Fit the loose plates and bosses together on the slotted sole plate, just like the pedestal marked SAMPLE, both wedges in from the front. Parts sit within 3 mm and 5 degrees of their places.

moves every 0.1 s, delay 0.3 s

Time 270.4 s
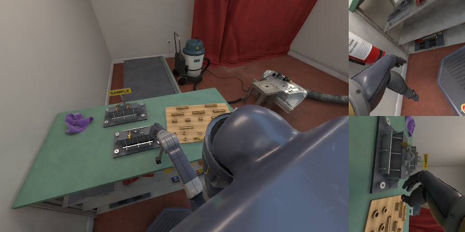C548 R480653359527576559412495547015t515532624i524562625m506562626r490540566l478539559e525627252 L438744195500600500571500429096t515512623i521394624m504394625r487393622l472396602e465618164 E455548

R532508505500517500500
R532508505500518500500
R532507505500518500500
R532507505500517500500
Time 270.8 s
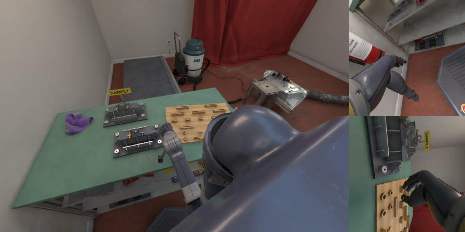C548 R494656361541576550427494568015t515532624i524562625m506562626r490540566l478539559e520625247 L438744195500600500571500429096t515512623i521394624m504394625r487393622l472396602e465618164 E455548

R532508505500517500500
R532508505500517500500
R533507506501517500500e490501508
R533508506501517500500e491502510
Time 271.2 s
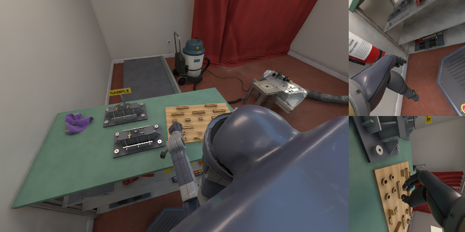C548 R507659363551576539446494584015t515532624i524562625m506562626r490540566l478539559e517624247 L438744195500600500571500429096t515512623i521394624m504394625r487393622l472396602e465618164 E455548

R532509505500517500500e496504513
R528512505500515500500e499505513
R522515504500511500500
R514512502500506500500
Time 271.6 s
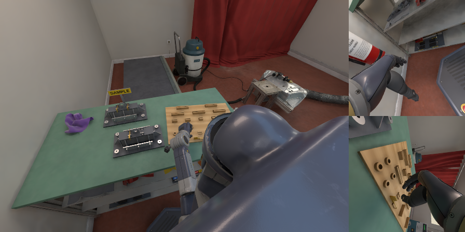C548 R524663365561576522473493596015t515532624i524562625m506562626r490540566l478539559e512626252 L438744195500600500571500429096t515512623i521394624m504394625r487393622l472396602e465618164 E455548

R506505500
hold
hold
R500500500
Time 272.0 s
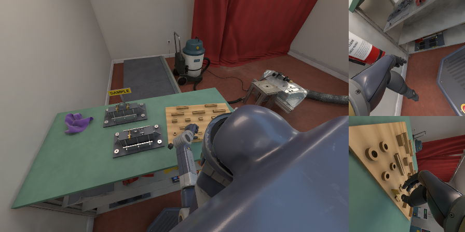C548 R530668366563576516483493598015t515532624i524562625m506562626r490540566l478539559e512627255 L438744195500600500571500429096t515512623i521394624m504394625r487393622l472396602e465618164 E455548

hold
hold
R500500501
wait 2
R500502500
R500508499
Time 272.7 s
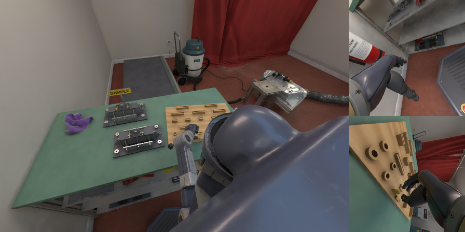C548 R530668366563576516483493598015t515532624i524562625m506562626r490540566l478539559e513627255 L438744195500600500571500429096t515512623i521394624m504394625r487393622l472396602e465618164 E455548

R501514499
R501516500
R501515500
R501508500
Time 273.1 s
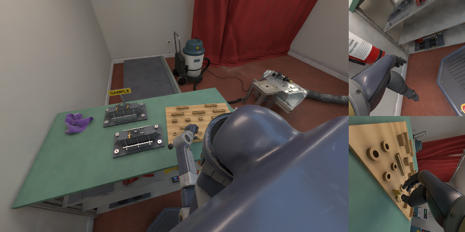C548 R530670366562576516483493598015t515532624i524562625m506562626r490540566l478539559e513627255 L438744195500600500571500429096t515512623i521394624m504394625r487393622l472396602e465618164 E455548

hold
R500500500
hold
Rt500503500i500496500m500495499
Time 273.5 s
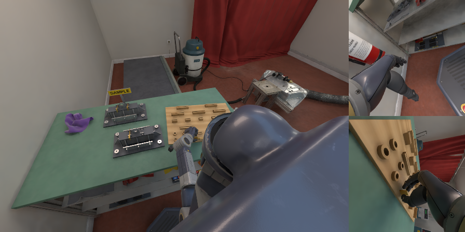C548 R530675366563576516483493598015t515532624i524562625m506562626r490540566l478539559e513627256 L438744195500600500571500429096t515512623i521394624m504394625r487393622l472396602e465618164 E455548

Rt500504500i500495500m500494499
Rt500504500i500495500m500495500
Rt500504500i500495500m500496500
Rt500504500i500495500m500496500
Rt500504500i499495500m500495500
Rt501500500i499497500m500499500
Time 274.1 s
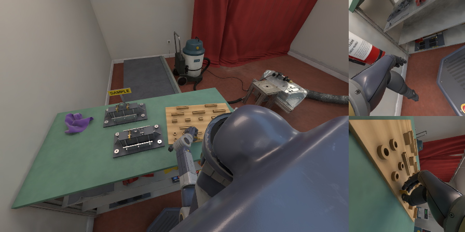C548 R530675366563576516483493598007t515535624i524558625m506557625r490540566l478539559e513627256 L438744195500600500571500429096t515512623i521394624m504394625r487393622l472396602e465618164 E455548

Rt501508497i499496498m500497498r500500499l501500499
R501500499500501500500t502515494i498494497m499495496r500500497l501500497
Rt502520492i498492496m499492495
R500500500r500500497l501500497
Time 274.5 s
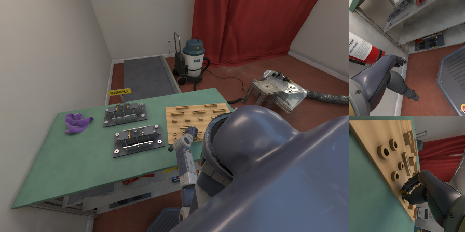C548 R530675366563576516483493598002t515537625i524554626m506554626r490540566l478539559e513627256 L438744195500600500571500429096t515512623i521394624m504394625r487393622l472396602e465618164 E455548

Ri498491496m500491496r500500497l501500498
Rl500500498
Rr500500497l500500498
hold
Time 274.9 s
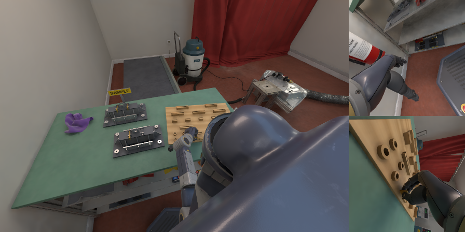C548 R530675366563576515484493598000t515539624i524553625m506553625r490540562l479539556e513627256 L438744195500600500571500429096t515512623i521394624m504394625r487393622l472396602e465618164 E455548

Rr500501497l500501498
R500498500
R498488500500499500500
R495477499500498500500i498492497r500501499l500501499
R486473495500494500500
R476475491500489500500e494493484
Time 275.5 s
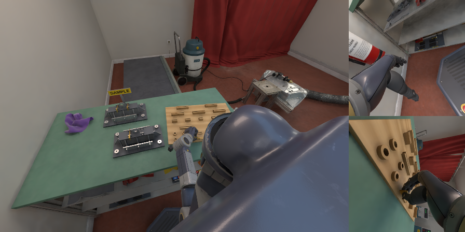C548 R530674366563576515484493598000t515539624i523553625m507553625r490541558l479540553e513627256 L438744195500600500571500429096t515512623i521394624m504394625r487393622l472396602e465618164 E455548

R470482489500486500500r499501499l500501499
R467489488500484500500
R466494488500483500500
R466495488500482500500
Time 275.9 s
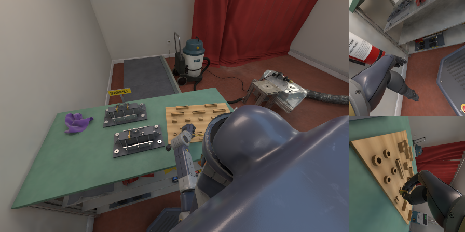C548 R522664363560576523472493596000t515539624i523553625m507553625r490541557l478541552e511625249 L438744195500600500571500429096t515512623i521394624m504394625r487393622l472396602e465618164 E455548

R466494488500482500500
R467495488500483500500
R466495489500483500500e511498493
R466495488499483501500e512499496
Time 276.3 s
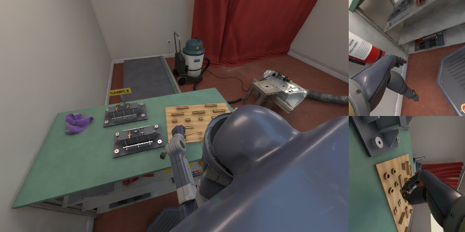C548 R508661359553576537450493586000t515539624i523553625m507553625r490542556l478542551e514622244 L438744195500600500571500429096t515512623i521394624m504394625r487393622l472396602e465618164 E455548

R466494489499483501500
R466494489500483500500
R467494489500483500500
R467494489500483500500
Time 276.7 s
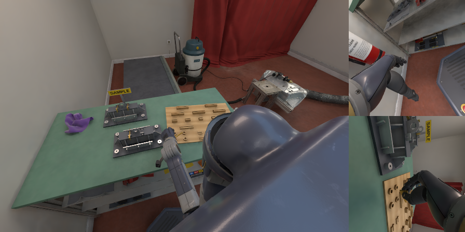C548 R490658354540577550427494568000t515539624i523553625m507553625r490542556l478542551e521622241 L438744195500600500571500429096t515512623i521394624m504394625r487393622l472396602e465618164 E455548

R467495489500482500500
R466495489500482501500
R467494489500483501500
R467494489499483500500
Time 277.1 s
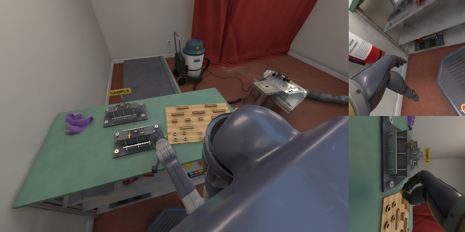C548 R474655349526576560411494546000t515539624i523553625m507553625r490542556l478542551e528624245 L438744195500600500571500429096t515512623i521394624m504394625r487393622l472396602e465618164 E455548

R466495490499483500500
R467497490500483500500
R473503491500487501500
R479508494500491501500
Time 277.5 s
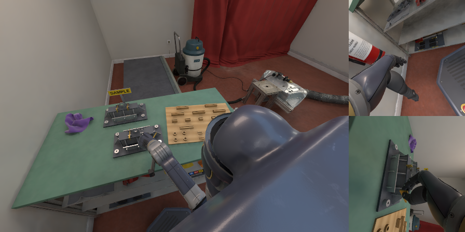C548 R458653344509576564402494521000t515539624i523553625m507553625r490542556l478542551e531628255 L438744196500600500571500429096t515512623i521394624m504394625r487393622l472396602e465618164 E455548

R489506497
hold
hold
R501499500
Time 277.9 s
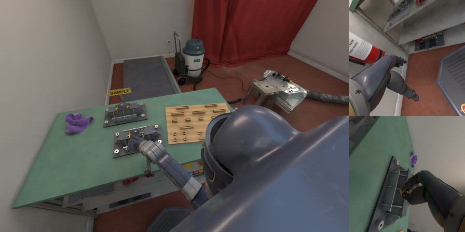C548 R446655341497576565400494503000t515539624i523553625m507553625r490542556l478542551e532629261 L438744195500600500571500429096t515512623i521394624m504394625r487393622l472396602e465618164 E455548

Rt501517493i499492497m498491495r500501499
R500501501
R498502502501502500500
R497502502502503501500
R497502503
